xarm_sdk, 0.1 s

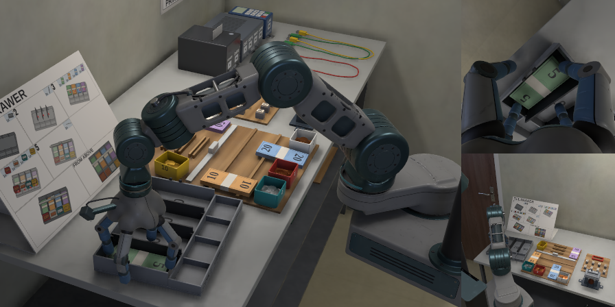R 454 496 36, 0 0 -100, 35 -94 0, 113, tips 0 -66 157, 64 0 158, 0 66 157, -65 0 158. Camera -261 1213 909, 49 -69 -53, -80 -60 4
arm.set_servo_cartesian([454.1, 496.0, 35.7, 180.0, 0.3, 20.4])
arm.set_gripper_position(598)
arm.move_thumb(0.0, -66.2, 157.3)
arm.move_index(64.1, 0.0, 157.7)
arm.move_middle(0.0, 65.7, 157.4)
arm.move_ring(-65.4, 0.0, 157.5)

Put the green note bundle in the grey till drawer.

arm.set_servo_cartesian([454.3, 496.2, 36.5, 180.0, 0.3, 20.4])
arm.set_gripper_position(601)
arm.move_thumb(0.0, -66.4, 157.3)
arm.move_index(68.1, 0.0, 157.0)
arm.move_middle(0.0, 66.1, 157.4)
arm.move_ring(-65.5, 0.0, 157.4)
